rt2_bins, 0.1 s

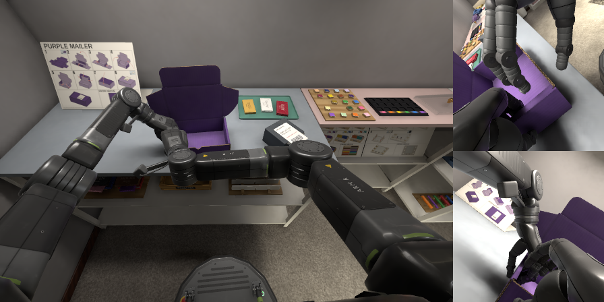R 520 162 873, 45 25 -86, 84 20 50, 50, tips 15 15 125, 21 79 125, 4 79 125, -13 79 122, -27 82 109. L 598 187 808, 1 5 -100, 2 100 5, 4, tips 15 -40 122, 20 -59 125, 4 -59 124, -12 -58 121, -27 -57 109. Base. Head -5 47. Camera 106 -5 1340, 63 -6 -77, -8 -100 1

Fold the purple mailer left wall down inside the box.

0 128 128 128 128 128 128 123 128 128 128 128 128 128 128 128 128 128 128 128 128 128 128 128 128 128 128 128 128 255 128 128 128 128 128 128 128 128 128 128 128 128 128 128 128 128 128 128 128 128
